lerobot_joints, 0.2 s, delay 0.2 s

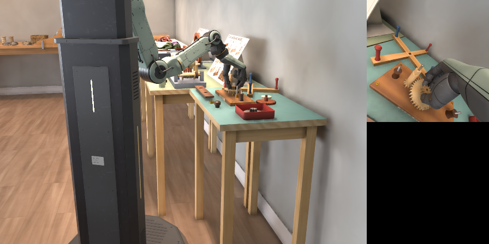R joints 37 14 102 -14 -81 24, 528 -375 866, 3 1 -100, 46 -89 1, 18, tips 20 35 148, 31 72 150, 7 73 149, -14 52 67. Torso joints 650. Base. Camera -1243 -601 1216, 92 25 -29, 26 -97 -1
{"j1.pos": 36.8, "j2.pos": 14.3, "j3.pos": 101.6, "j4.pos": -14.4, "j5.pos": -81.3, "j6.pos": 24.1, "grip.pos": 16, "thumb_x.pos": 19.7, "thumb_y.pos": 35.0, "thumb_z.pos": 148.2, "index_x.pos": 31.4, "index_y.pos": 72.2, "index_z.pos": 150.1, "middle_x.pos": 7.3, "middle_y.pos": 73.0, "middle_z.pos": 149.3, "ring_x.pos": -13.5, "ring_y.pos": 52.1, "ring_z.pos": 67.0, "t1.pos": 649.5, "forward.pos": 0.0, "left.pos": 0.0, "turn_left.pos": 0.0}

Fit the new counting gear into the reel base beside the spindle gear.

{"j1.pos": 36.9, "j2.pos": 13.6, "j3.pos": 99.9, "j4.pos": -14.5, "j5.pos": -78.9, "j6.pos": 24.7, "grip.pos": 3, "thumb_x.pos": 22.2, "thumb_y.pos": 52.4, "thumb_z.pos": 143.3, "index_x.pos": 29.0, "index_y.pos": 61.7, "index_z.pos": 146.9, "middle_x.pos": 7.2, "middle_y.pos": 67.2, "middle_z.pos": 147.1, "ring_x.pos": -13.5, "ring_y.pos": 52.2, "ring_z.pos": 67.0, "t1.pos": 649.6, "forward.pos": -0.1, "left.pos": 0.0, "turn_left.pos": 0.0}
